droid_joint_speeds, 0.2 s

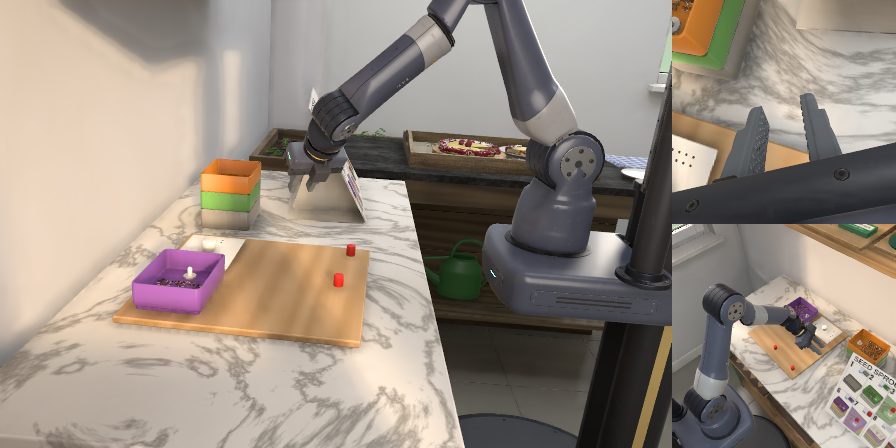R joints -8 38 94 123 -48 110, 555 -67 131, 31 -58 -75, -88 -47 0, 29. Torso joints 470. Base. Camera 441 1132 466, 3 -95 -33, -100 -5 7

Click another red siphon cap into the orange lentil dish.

[-0.29, -0.18, 0.74, -0.39, 0.36, 0.57, 0.70, 0.000, 0.000, 0.000, 0.00]
